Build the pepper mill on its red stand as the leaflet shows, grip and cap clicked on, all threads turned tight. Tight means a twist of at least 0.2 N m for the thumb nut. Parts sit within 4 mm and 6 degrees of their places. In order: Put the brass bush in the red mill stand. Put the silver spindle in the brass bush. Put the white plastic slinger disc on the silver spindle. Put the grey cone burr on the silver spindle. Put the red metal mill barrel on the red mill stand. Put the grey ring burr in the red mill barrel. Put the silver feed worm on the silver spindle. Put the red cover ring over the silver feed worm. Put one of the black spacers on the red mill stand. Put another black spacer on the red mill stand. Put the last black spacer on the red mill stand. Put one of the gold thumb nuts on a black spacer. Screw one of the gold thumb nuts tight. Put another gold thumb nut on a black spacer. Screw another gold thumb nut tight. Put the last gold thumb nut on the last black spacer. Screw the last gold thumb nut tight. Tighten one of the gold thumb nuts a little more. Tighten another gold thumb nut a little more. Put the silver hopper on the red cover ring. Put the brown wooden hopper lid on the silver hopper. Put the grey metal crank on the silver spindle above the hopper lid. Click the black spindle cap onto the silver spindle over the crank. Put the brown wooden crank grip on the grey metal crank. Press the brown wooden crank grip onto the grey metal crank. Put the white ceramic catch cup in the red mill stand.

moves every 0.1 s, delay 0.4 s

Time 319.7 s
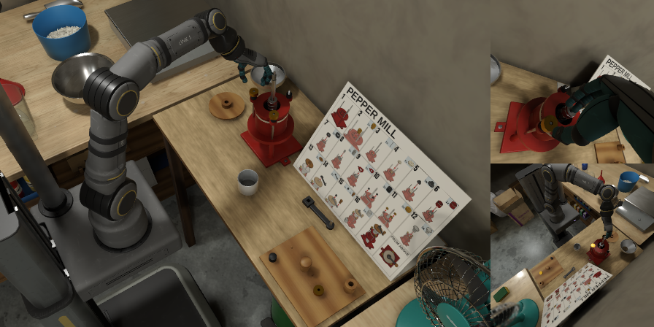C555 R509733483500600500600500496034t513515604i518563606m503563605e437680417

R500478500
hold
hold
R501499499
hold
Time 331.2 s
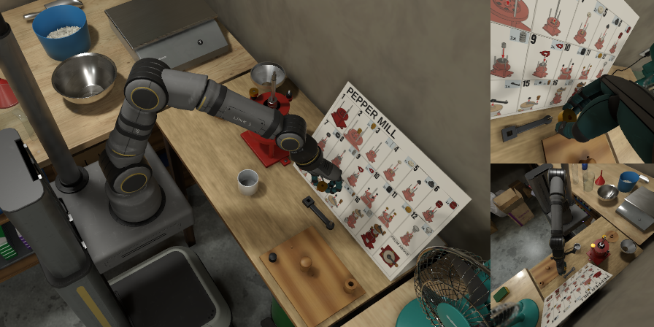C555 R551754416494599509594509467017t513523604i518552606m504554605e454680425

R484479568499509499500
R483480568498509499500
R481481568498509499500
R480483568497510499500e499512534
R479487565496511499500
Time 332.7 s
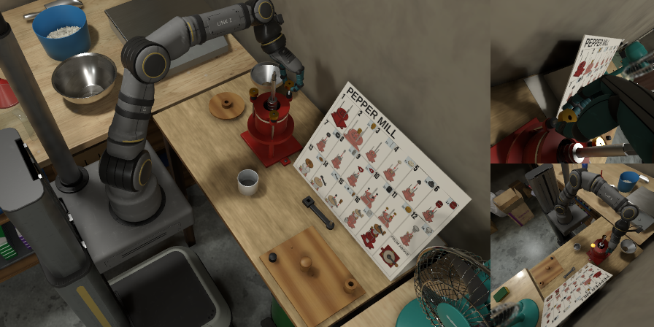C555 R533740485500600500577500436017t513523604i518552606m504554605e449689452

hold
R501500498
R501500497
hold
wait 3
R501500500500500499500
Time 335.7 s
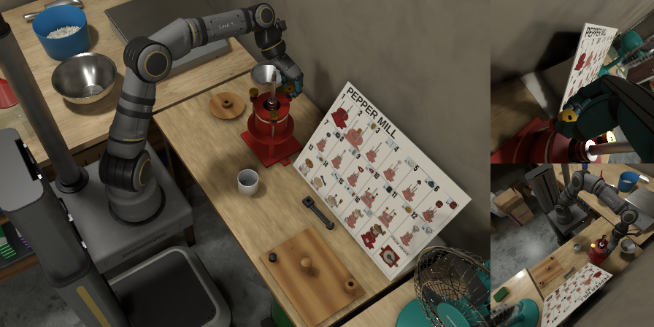C555 R534745484503600501568498427017t514523604i518551606m503553605e450691455

hold
R500500499500501502500t500508498i500494498m500497499
R499498500500501504500t499500500i500499500m500499500
Rt500499500i500501500m500501500
R499498500500500502500t500499500i500501500m500502500
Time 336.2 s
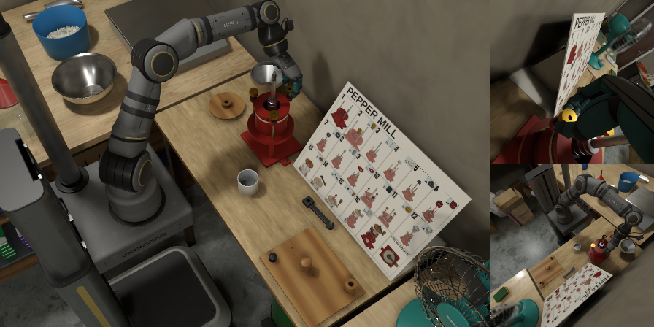C555 R534745484504600500556498417017t514523604i518551606m503553605e452694458

Rt500498500i500502500m500502500
Rt500497500m500502500
Rt500495500i499508499m500505500
Rt499497500
Rt499499500
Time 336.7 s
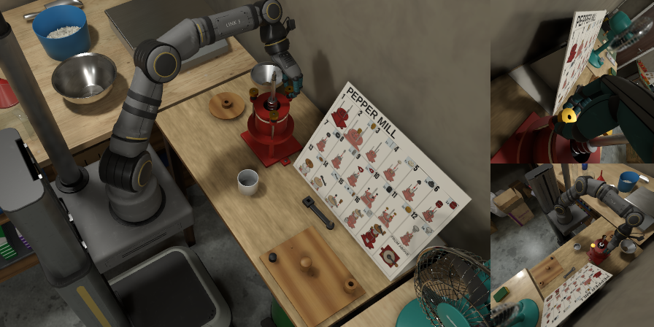C555 R534744484500600500556500417021t514521605i518554606m503556606e453695458

Ri500501500
R497500494
R491500485i500498500
R495500484
R510499491
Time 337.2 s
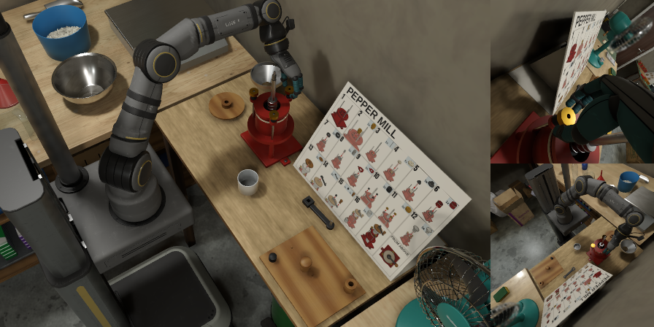C555 R533744484500600500556500417031t513518605i517562605m503561606e453695458

R522499506
R525500519
R514501524
R496501520t505506500
R479500508t502502500
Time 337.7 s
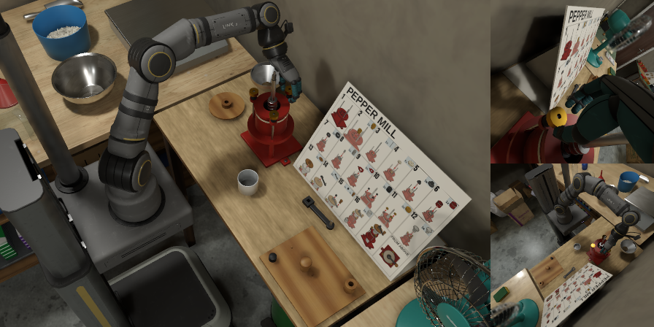C555 R532744480500600500556500417031t512517605i517561605m503561606e451692456

R470499492t500501500
R474500480
R486501475m500494499
R504501479m500497499
R523500490m500499500
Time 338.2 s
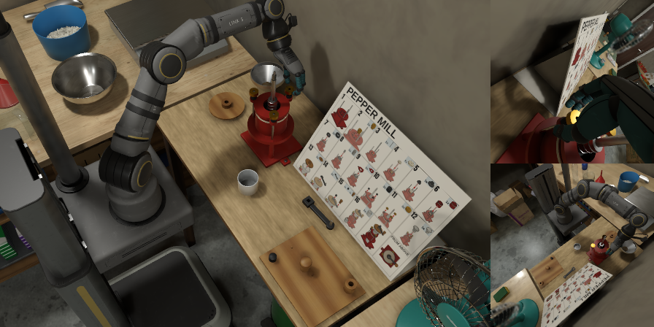C555 R535744488500600500556500417031t513518605i517560605m503563606e456698460

R530500505
R526500520m500501500
R513500524t505504500
R495501520t505506500
R479500508t502502500
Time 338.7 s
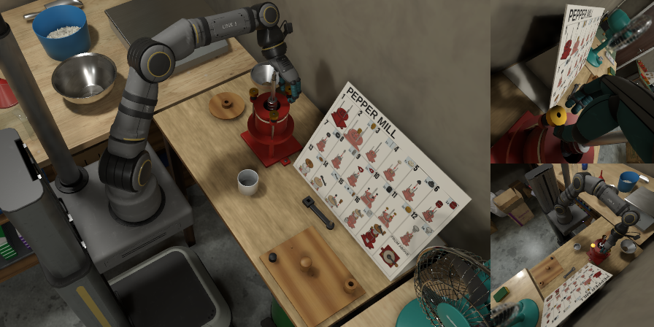C555 R532744480500600500556500417029t513518605i517561605m503560605e451692456

R471499492
R475500480
R486500475t499500500m500494499
R503500479
R522500490m500499500
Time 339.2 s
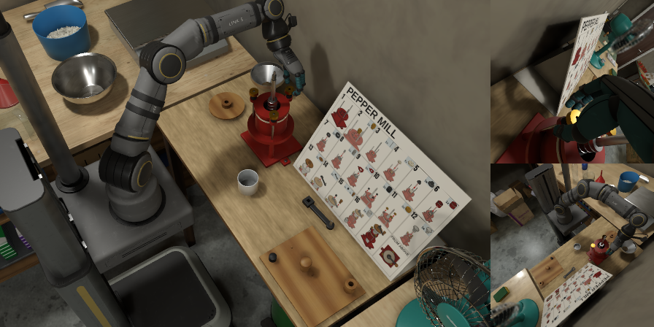C555 R534744487500600500556500417032t513518605i517560605m504565606e455698460

R530500505
R527500520
R514501524t505504500
R496502520t506506499
R479501508t502502499
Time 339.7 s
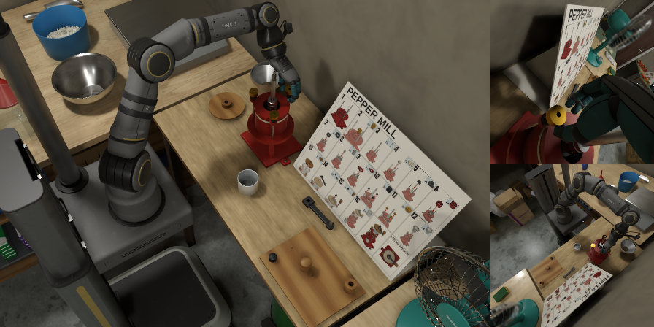C555 R532744480500600500556500417029t512518605i517561605m503560605e451692456

R470499492
R474499480t499499500
R486500475
R504500479
R522500490
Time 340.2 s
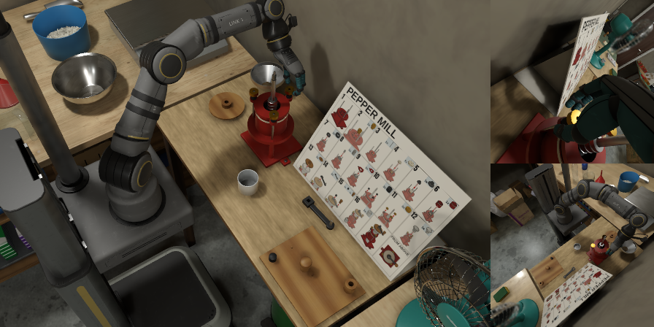C555 R534745487501600500556499417031t513519604i517560605m504565606e456698460

R529500505
R526500520
R514501524t505504500
R496501520t505506500
R479500508t502502500
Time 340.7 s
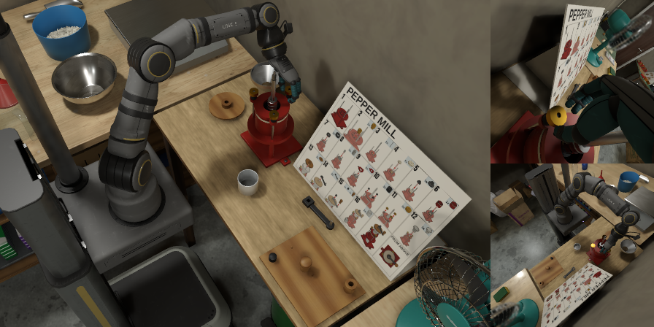C555 R533744481500600500556500417032t510516604i517561605m503560605e451692456

R470499492
R474500480
R486500475t499500500
R504500479
R522500490
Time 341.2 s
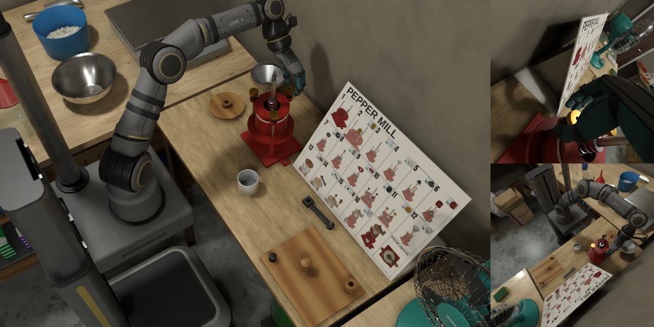C555 R534745487500600500556500417032t513518604i517560605m504565606e456698460

R530500505
R526500520
R519501522t505504500
R511501515t506506500
R504501507t502502500
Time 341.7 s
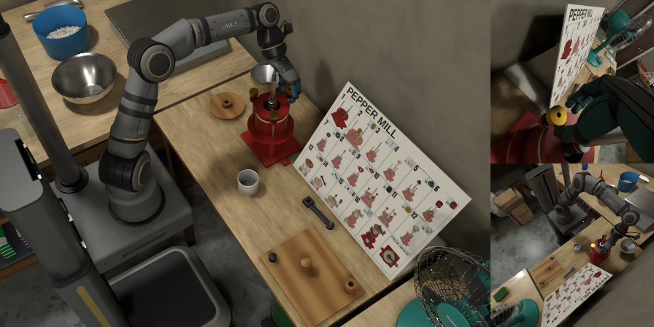C555 R532744480500600500556500417030t512518604i517561605m503560605e451692456

hold
hold
hold
R490500503
R480499504
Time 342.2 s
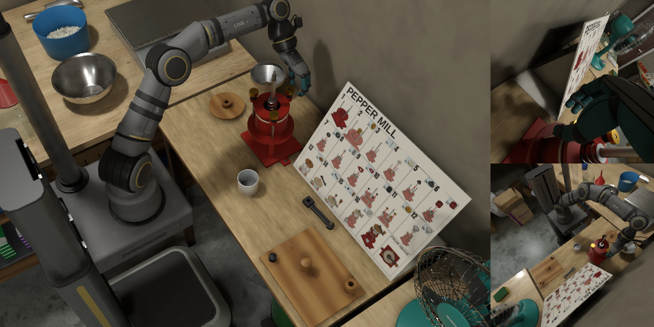C555 R539745487500600500556500417029t513519605i517560605m503560605e459700460

R471499496
R470499484
R479500476
R494500475m500495499
R514501484i500495499m500499499
R528501497i500499500
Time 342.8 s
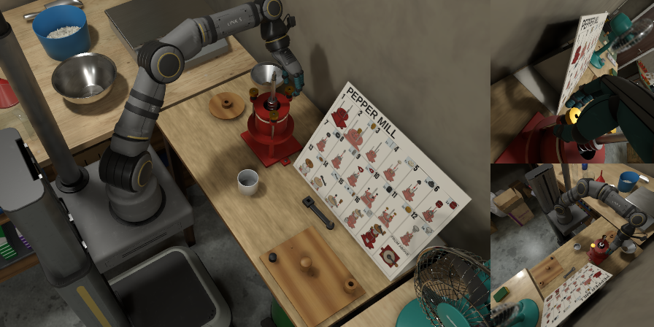C555 R534745488501600500556500417032t513519605i517560605m504565606e455697460

R529500513
R522500523
R505501522
R486501515
R473499500
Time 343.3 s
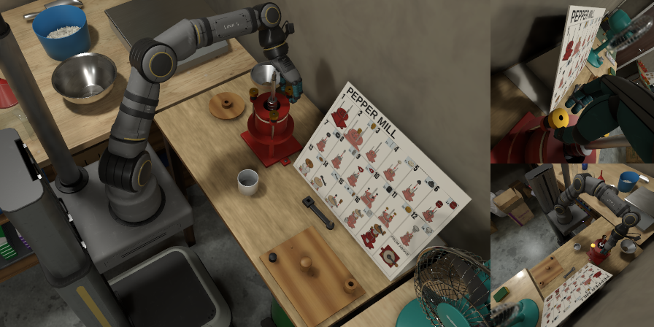C555 R534745481500600500556500417033t509514605i518560605m504560605e452693456

R471499486m500500501
R480500477
R494500475m500495500
R513500484i500495499m500499500
R528500497i500499500
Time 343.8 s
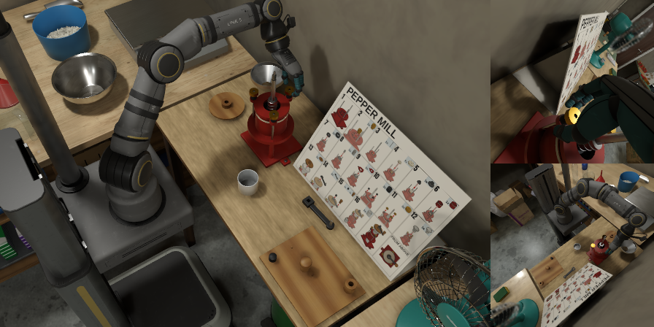C555 R533745487501600500556500417033t513518605i518561606m504565606e454697460

R529500513
R522500523
R505501522
R486501516
R473500501
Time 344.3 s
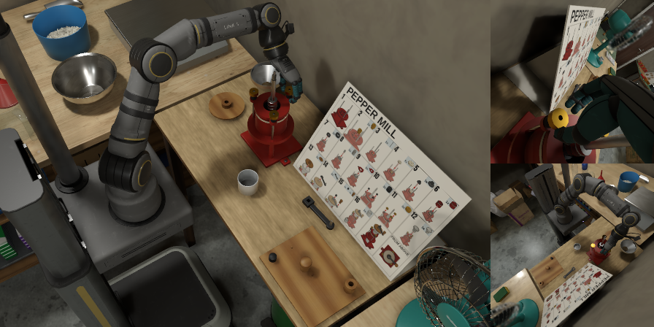C555 R534745481500600500556500417033t509514605i518560605m504560606e452693456

R471499486
R480500477
R494500475m499494498
R513501484i499495499m500498499
R528501497i500499500m500500499
